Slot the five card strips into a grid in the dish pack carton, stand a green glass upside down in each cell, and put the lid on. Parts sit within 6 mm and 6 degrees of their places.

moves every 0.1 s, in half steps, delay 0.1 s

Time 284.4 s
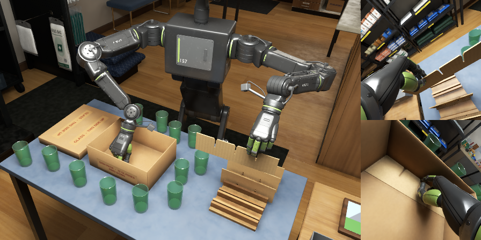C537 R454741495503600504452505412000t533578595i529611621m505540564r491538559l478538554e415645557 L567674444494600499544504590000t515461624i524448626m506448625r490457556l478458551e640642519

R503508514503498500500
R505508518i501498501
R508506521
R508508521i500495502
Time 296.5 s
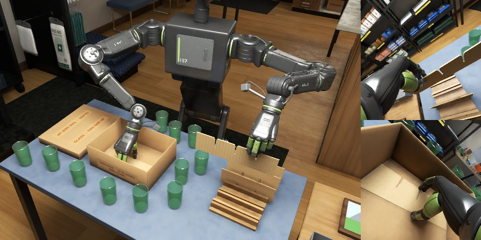C537 R457740494499600498453497412068t515502625i523584626m506586625r490541558l478541553e417647555 L567674444494600499544504590000t515461624i524447626m505448625r490457556l478458551e640642519

R499500504
R497498506
R499494504
R500492506m500498499
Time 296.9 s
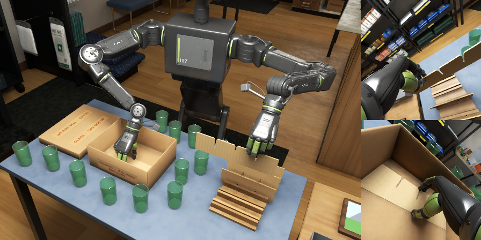C537 R457740494499600498453498412061t515508625i523583626m506585626r490541558l478541553e417647555 L567674444494600499544504590000t515461624i524447626m505448625r490457556l478458551e640642519

R500492506
R499494504
R499494504
R499496504
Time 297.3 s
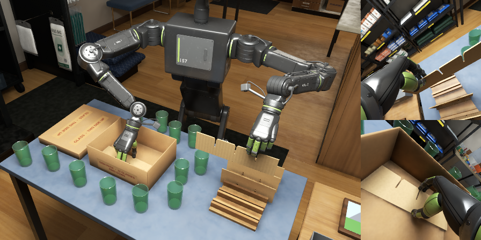C537 R457738494499600498453497412062t515508625i523583626m506585625r490541558l478541553e416645555 L567674444494600499544504590000t515461624i524447626m505448625r490457556l478458551e640642519

hold
hold
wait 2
R500500503
hold
